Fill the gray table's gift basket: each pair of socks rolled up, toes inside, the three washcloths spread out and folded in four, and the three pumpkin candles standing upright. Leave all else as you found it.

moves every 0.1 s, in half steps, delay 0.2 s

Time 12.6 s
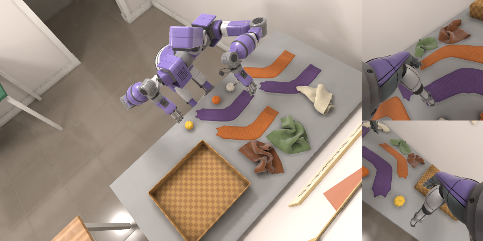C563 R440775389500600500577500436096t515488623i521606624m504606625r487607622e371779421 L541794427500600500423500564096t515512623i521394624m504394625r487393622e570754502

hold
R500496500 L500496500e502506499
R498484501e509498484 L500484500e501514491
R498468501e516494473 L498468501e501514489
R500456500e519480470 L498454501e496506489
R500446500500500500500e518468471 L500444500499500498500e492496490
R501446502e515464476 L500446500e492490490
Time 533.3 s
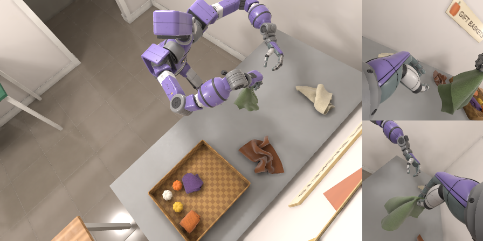C563 R546747402507600505581491557002t516536625i520554626m504552626r487547622e460737378 L579774447449542425417499556032t515476624i521430625m504430625r488429622e556754566

hold
hold
hold
hold
hold
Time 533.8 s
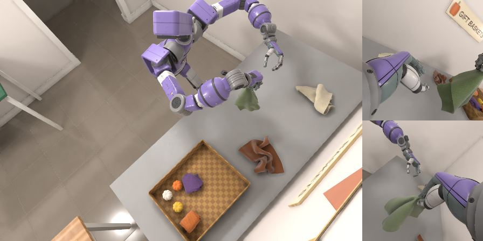C563 R546747402507600505581491557002t516536625i520554626m504552626r487547622e460737378 L579774447449542425417499556032t515476624i521430625m504430625r488429622e556754566

hold
hold
hold
hold
R500498500500504500500 L499502498t500498500i500502500m500502500r500502500
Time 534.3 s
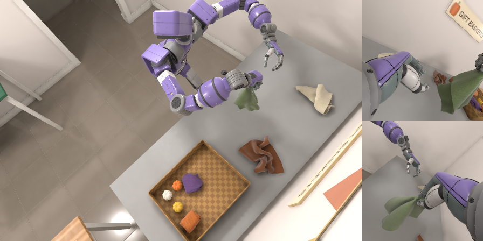C563 R546747402507600505581491557002t516536625i520554626m504552626r487547622e460737378 L579774447449542425417499556032t515476624i521430625m504430625r488429622e556754566

R502496499500510500500 L498504494t500497500i500501500m500501500r500503500
R502492499500518500500 L499506490t501491498i500504499m500502499
R504490499500524500500 L497506486498500501500t500498500i500501500m500501500
R505486496500530500500 L496510482t500494499i500504500m500503500
R505486496500534500500 L495512480498500501500t499502500i500499500m500499500
R505486496500538500500 L497512478498500501500t500503500i500499500m500501500
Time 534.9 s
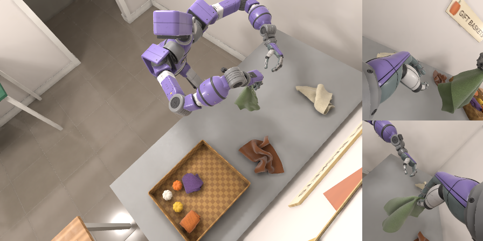C563 R546746402508600504587491548002t516536625i520554626m504552626r487547622e459735378 L579775445449542425417500556023t516470623i521433625m504432625r488432622e557755565

R505484496499538498500 L497512478499500503500
R505484496499538498500 L497512478499500503500t500502501
R506484498500536500500 L495512479498500501500
R506484498500538500500e500468506 L495514479498500501500
R506484498500536500500 L497512478496500501500
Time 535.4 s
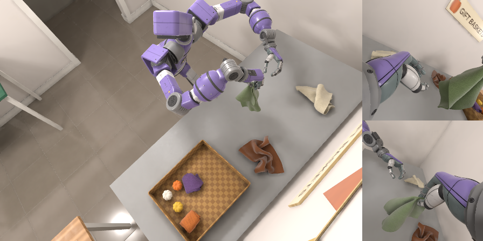C563 R548742401509600502598491517002t515536625i520554626m504552626r487547622e457731378 L578778439448540424417499556025t515473624i521433625m504433625r488432622e559758561

R505484496500536500500 L497512478m500499500
R506484498500536500500 L497512478
R505484496500538500500 L497514478498500501500
R505484496500538500500 L495512480
R506484498498538501500 L495514480499498503500
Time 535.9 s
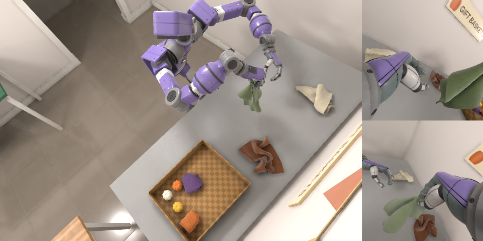C563 R549738400509600499598491484002t515536625i520554626m504552627r487547622e458725380 L576781433448538424417500556026t515473625i521433625m504432625r488432622e561761556

R506486498498538501500 L497512478
R506484498500536500500 L497512478498500501500
R507484496500536500500 L497512478
R507484496500538500500 L495514479498500501500
R506486498498536501500 L497512480e504504482
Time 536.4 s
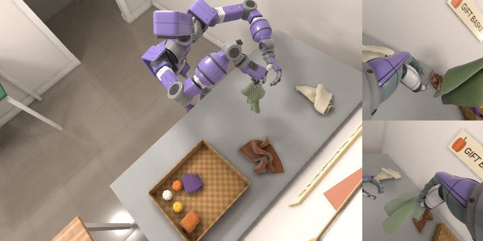C563 R550734399508600496587491452002t514536625i520554626m504552627r487547622e462719384 L575784428448536423417500556026t515473625i521433625m504432625r488432622e562763551

R506488498498532501500 L498512482498500501500e504502482
R504488499500528500500 L499510484498500501500
R504490499500522500500 L498508488
R502494499500514500500 L497504492
L499502496
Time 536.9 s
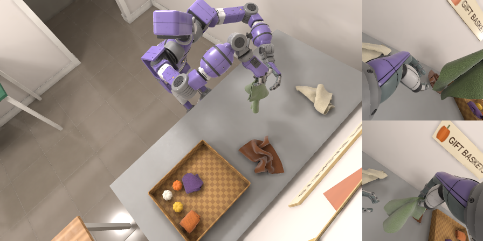C563 R552730398506600494569491428002t514536625i520554626m504552627r487547622e468713389 L574787423447535422417500556026t515473625i521433625m504432625r488432622e563765546

R499498498500502500500
hold
R500500500
hold
hold
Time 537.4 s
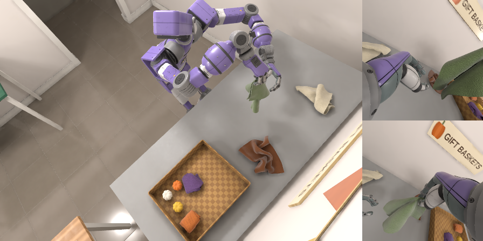C563 R552730398506600494564491424002t514536625i520553626m504552627r487547622e469712391 L574788422448535422417500556026t515473625i521433625m504432625r488432622e563766545

hold
hold
hold
hold
hold
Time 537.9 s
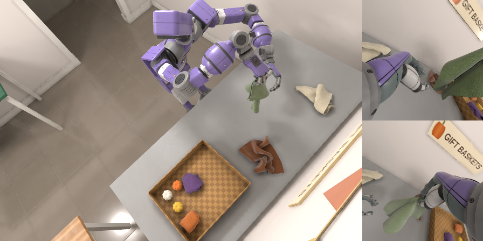C563 R552730398506600493564491424002t514536625i520553626m504552627r487547622e469712391 L574788422448535422417500556026t515473625i521433625m504432625r488432622e563766545

hold
hold
hold
hold
hold
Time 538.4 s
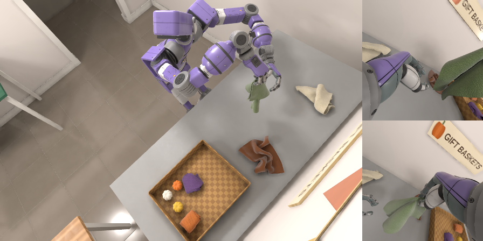C563 R552730398506600493564491424002t514536625i520553626m504552627r487547622e469712391 L574788422448535422417500556026t515473625i521433625m504432625r488432622e563766545

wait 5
L496502495499504503500
L494502487499510503500
L488502477498518501500
L482504470496526501500e492548458
L476504468495528504500
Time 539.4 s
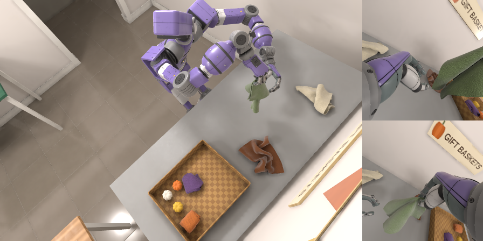C563 R552730398506600493564491424002t514536625i520553626m504552627r487547622e469712391 L573788420444534425420499560026t515473625i521433625m504432625r488432622e563767544

L476504468497524503500
L476506472498514501500
L477508476
L478508478
L478508480500502500500
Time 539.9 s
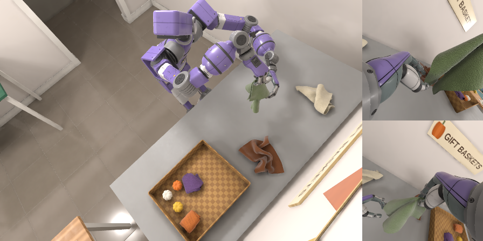C563 R552730398506600493564491424002t514536625i520553626m504552627r487547622e469712391 L567789412430530436433500574026t515473625i521433625m504432625r488432622e562776533

L485506486
L490506491500500500500
L494502496
hold
hold
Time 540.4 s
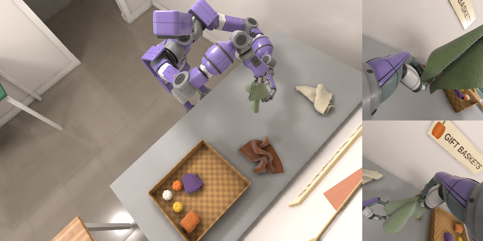C563 R552730398506600493564491424002t514536625i520553626m504552627r487547622e469712391 L563791409429530436433500574026t515473625i521433625m504432625r488432622e561778530

Lt500497500i500502500m500502500r500503500
Lt500495500i500504500m500505500r500505500
Lt500495500r500505500
Lt500495500i500504500m500505500r500505500
Lt500495500i500504500m500505500r500505500
Lt500495500i500504500m500505500r500505500
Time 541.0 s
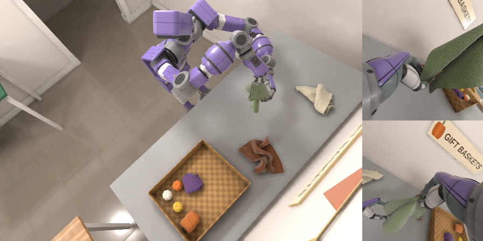C563 R552730398506600493564491424002t514536625i520553626m504553627r487547622e469712391 L562791409429530436433500574018t515469625i521436625m504436625r488437622e561778530

Lt500495500i500504500m500505500r500505500
Lt500495500i500504500m500505500r500505500
Lt500495500i500504500m500505500r500505500
Lt500495500i500504500m500505500r500505500
Lt500493500i500505500m500505500r500505500
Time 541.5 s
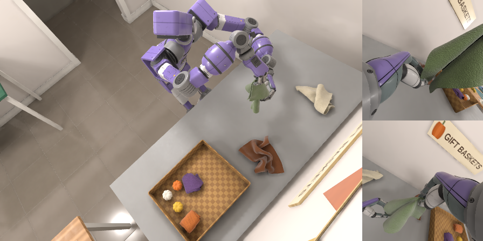C563 R552730398506600493564491424002t514536625i520553626m504553627r487547622e469712391 L562791409429530436433500574004t515462625i521442625m504444625r488444622e561778530

Lt500493499i500506500m500506499r500505500
Lt500497499i500507499m500508499r500504500
Lt500497498i500509498
Lt500486497i500507498m501504498
Lt501476493i499509496m501504496
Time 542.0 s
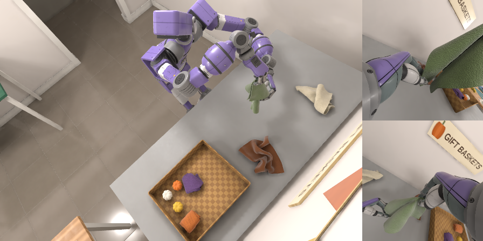C563 R552730398506600493564491424002t514536625i520553626m504553627r487547622e469712391 L562791409429530436433500574001t515462626i521445627m503448627r488452622e561778530

Lt502468489i498513494m501507495
Lt503468488i498515494m501511494
hold
hold
hold
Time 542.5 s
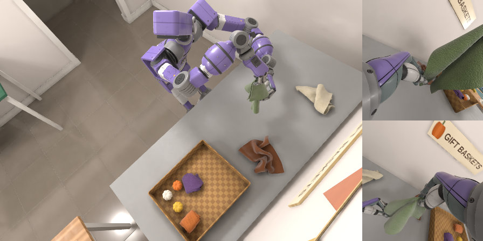C563 R552730398506600493564491424002t514536625i520553626m504553627r487547622e469712391 L562791409429530436433500574000t515461626i520447626m504447627r488453622e561778530

Li499517493
hold
hold
hold
hold
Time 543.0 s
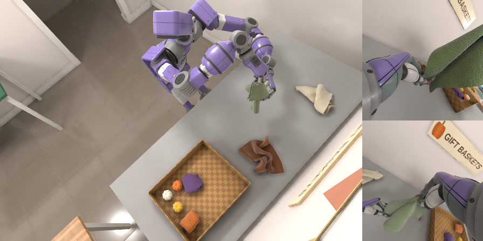C563 R552730398506600493564491424002t514536625i520553626m504553627r487547622e469712391 L562791409429530436433500574000t514459626i520446627m504447627r488453622e561778530

hold
hold
hold
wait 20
R496502495502500499500 L503492503501500497500
R492506490504500499500 L504484505504498494500
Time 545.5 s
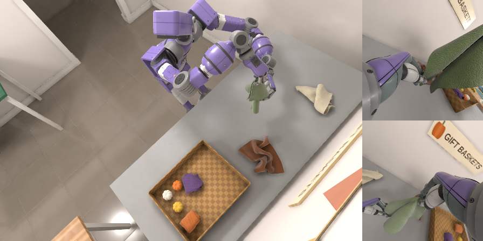C563 R552730398506600493564491424002t514536625i520553626m504553627r487547622e469712391 L562791409429530436433500574000t514459626i519446627m504447627r488453622e561778530

R485512482508500497500 L507470508509498490500
R481518475511500494500e468518473 L508456512513498487500
R475524468513500494500e458522468 L512444517516496484500e525418517
R469528464515500493500e452528465 L515436518517494482500e520416516
R469528464516498492500 L515434518519496481500e514424510
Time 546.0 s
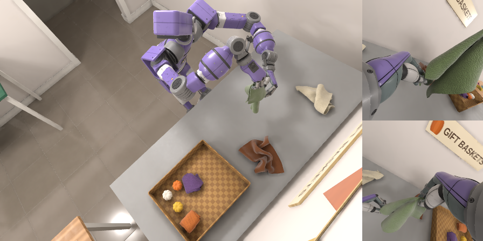C563 R549733394509600499564494423002t514536625i520553626m504553627r487547622e465715387 L564784411433540438432500573000t514459626i519446627m504447627r488453622e565769532

R471532465518498492500 L511436515521498480500e509434503
R475536468517498488500 L508432512520500478500e508436497
R477542474516498486500 L505432509520502478500
R477546476516498484500 L503428508520506477500
R478548478518498483500 L501428504520506478500
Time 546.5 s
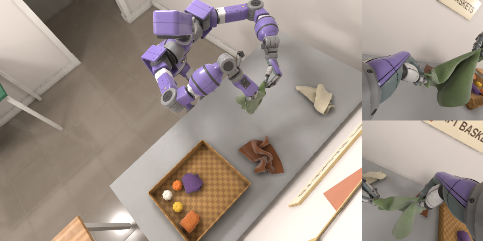C563 R542741386517598514565499424002t514536625i520553625m504553627r487547622e452723378 L568768415444561444430500571000t514459626i519446627m504447627r488453622e568750534

R478550480517498482500 L501430502522506478500
R479550482517498482500 L498430501521506476500
R482546483515498482500 L498436501520506478500
R482544485513498483500 L498440501519506481500
R485540488514498485500t502513495i500495497m500497497r500505500 L497450499516504484500
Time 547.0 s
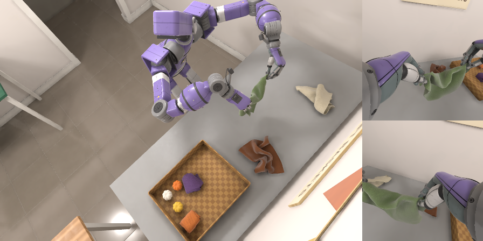C563 R537753381532591528566500425002t514536625i520553625m504553627r487547622e437737373 L568751417456580460434501575000t514459626i519446627m504447627r488453622e569736527

R491534492513496487500t502500499i501506500m500507499r499515501 L497462497512502485500e491460480
R494532494513496487500t501492499i501513500m500513499r500516501 L497470497510500486500
R494528496511498488500t501490500i501513500m500513499r501510499 L496474495509500489500
R495526497511498490500t500491501i500509500r501508499 L496478493508500491500
R495526497511498490500t500496500i500503500 L494478494508500491500
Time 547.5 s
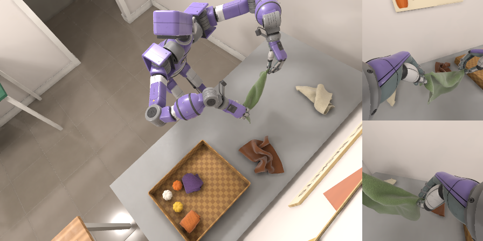C563 R535762379542582539568500427015t515532624i521562625m504562625r487562623e426745372 L568740417467590471435500576000t514459626i519446627m504447627r488453622e567725520

R495528497513498487500t500499500e470514504 L494480494508500491500
R492534496514498485500e466514505 L494482494508500491500
R492542496517498482500 L494486494506500492500
R492548496520500478500 L494490494506500494500
R492550494524500477500 L496494493506500494500
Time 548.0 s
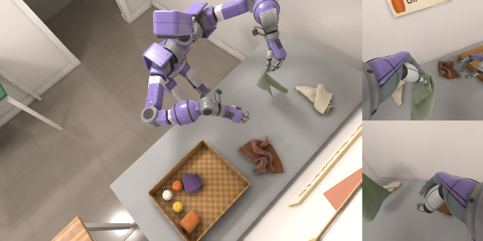C563 R533770378550572548570500428027t515526624i521568625m504568625r488568622e419750373 L567735415474594478435500576000t514459626i519446627m504447627r488453622e565720515

R490552495523500475500 L496496493504500494500
R491550492522500478500 L496496493504500494500
R492542494519500481500 L496496495504500494500
R494530496514500485500 L497498497
R497520497509500490500 L497498499
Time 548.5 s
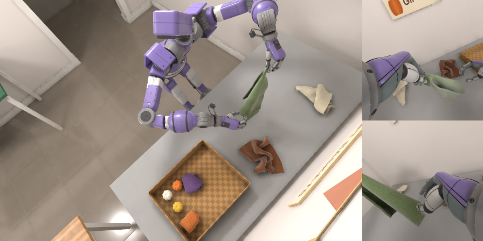C563 R532782377562550561570500428027t515526624i521568625m504568625r488568622e411757375 L566734414479596482435500576000t514459626i519446627m504447627r488453622e563717512

R500508500
R500502500
hold
hold
R500500500
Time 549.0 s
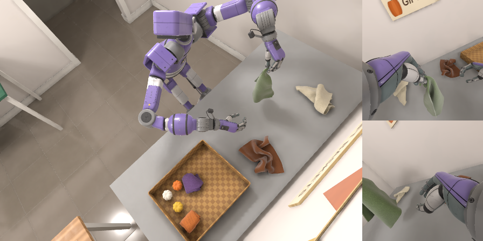C563 R531785377565543563570500428027t515526624i521568625m504568625r488568622e409761376 L565733413480596483435500576000t514459626i519446627m504447627r488453622e563716511

hold
hold
hold
hold
hold
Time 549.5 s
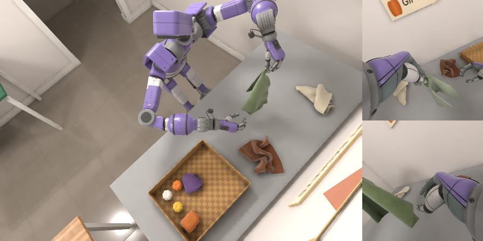C563 R531785377565543563570500428027t515526624i521567625m504568625r488568622e409761376 L565733413480596483435500576000t514459626i519446627m504447627r488453622e563716511

hold
hold
hold
hold
hold
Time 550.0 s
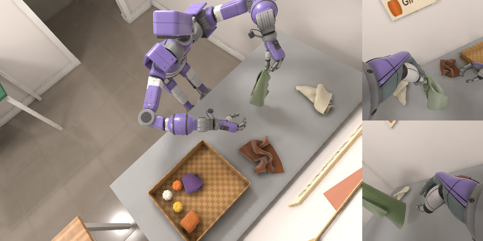C563 R531785377565543563570500428027t515526624i521568625m504568625r488568622e409761376 L565733413480596483435500576000t514459626i519446627m504447627r488453622e563716511

hold
hold
hold
hold
hold
